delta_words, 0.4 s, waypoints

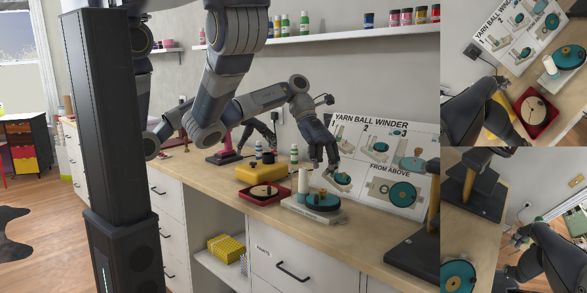R 263 326 923, 0 100 0, 36 0 -93, 40, tips 15 19 124, 24 74 125, 7 75 125, -10 40 66, -21 39 59. L 105 338 1167, -2 100 0, -93 -2 -37, 96, tips 15 21 118, 21 -115 119, 4 -115 120, -13 -116 117, -28 -112 96. Base. Camera 522, -2 26 97, 100 6 0

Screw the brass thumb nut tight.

done
